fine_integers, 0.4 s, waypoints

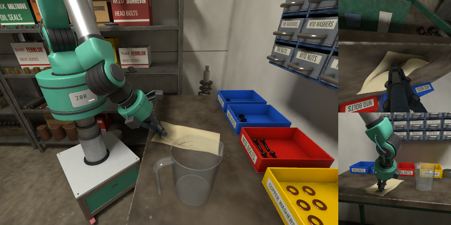R 731 108 887, 12 55 -83, -98 -7 -19, 8. Camera 1131 -218 1261, -65 59 -48, 68 73 -2
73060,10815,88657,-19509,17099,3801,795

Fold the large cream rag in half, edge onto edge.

73025,10778,88706,-19502,17107,3791,2415
